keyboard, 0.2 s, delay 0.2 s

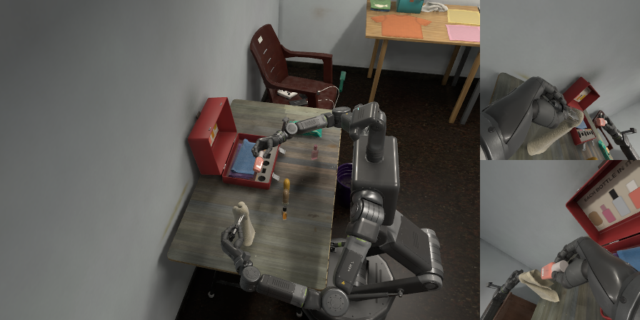R 49 1293 1325, -24 9 -97, -97 0 24, 17, tips 15 31 124, 21 62 125, 5 64 124, -12 58 122, -28 60 109. L -68 1300 914, 24 4 97, 97 0 -24, 12, tips 17 -32 124, 22 -56 125, 3 -62 125, -13 -54 121, -28 -55 109. Base. Camera 2257, -3 71 71, 100 4 0

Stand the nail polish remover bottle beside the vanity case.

R> f1 w1 x15 L> s2 x12
